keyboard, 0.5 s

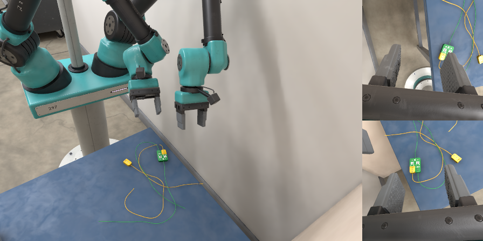R -46 532 578, 26 53 -81, -95 0 -31, 60. L 97 530 538, 11 87 -48, -93 -8 -36, 60. Camera 1486, 8 69 72, 99 -12 0

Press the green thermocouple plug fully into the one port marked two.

esc
